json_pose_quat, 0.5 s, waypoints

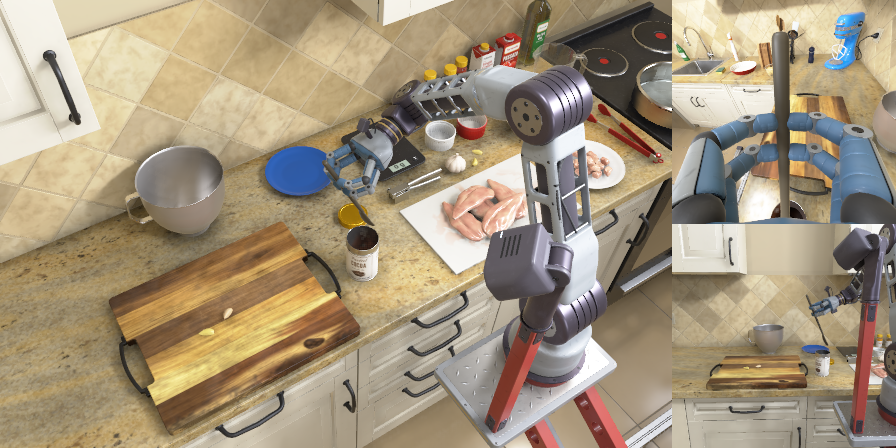R 681 259 340, -18 91 -37, 98 17 -6, 5, tips 18 -11 129, 18 10 129, -18 10 128, -18 -11 128. Base. Camera -145 748 1339, 56 -33 -76, -52 -85 -2
{"arm": {"position": [0.681, 0.259, 0.340], "rotation": [0.444, -0.546, -0.623, -0.341], "gripper": 0.005, "thumb": [0.018, -0.011, 0.129], "index": [0.018, 0.010, 0.129], "middle": [-0.018, 0.010, 0.128], "ring": [-0.018, -0.011, 0.128]}, "base": [0.000, 0.000, 0.000]}

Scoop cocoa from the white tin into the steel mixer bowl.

{"arm": {"position": [0.680, 0.256, 0.340], "rotation": [0.446, -0.546, -0.622, -0.341], "gripper": 0.000, "thumb": [0.018, 0.005, 0.117], "index": [0.018, -0.017, 0.108], "middle": [-0.018, -0.017, 0.108], "ring": [-0.018, 0.015, 0.109]}}
